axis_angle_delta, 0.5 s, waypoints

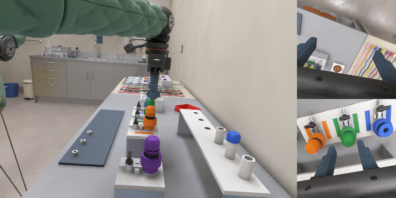R 798 -237 205, 0 0 -100, 12 99 0, 41. L 556 417 364, 0 0 -100, 0 100 0, 110. Base. Camera 701 -782 335, 15 95 -26, 99 -13 7

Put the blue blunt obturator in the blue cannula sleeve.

right position: 10.9 -16.5 1.2; rotation: -0.24 0.81 -0.53 0.1
left position: 0.0 -0.1 0.0
base: 0.0 0.0 0.0
